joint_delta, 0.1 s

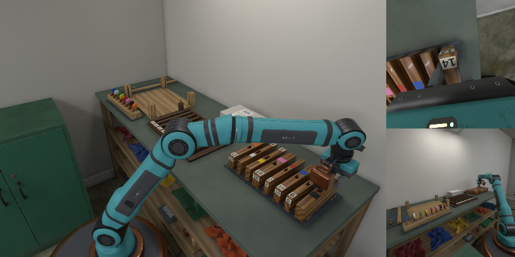R joints 36 29 62 5 82 140, 810 -515 947, 14 1 -99, 6 -100 0, 34. Base. Camera -12 -847 1610, 45 73 -51, 85 -53 -1

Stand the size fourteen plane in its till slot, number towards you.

R501497498503500499490 B500500500
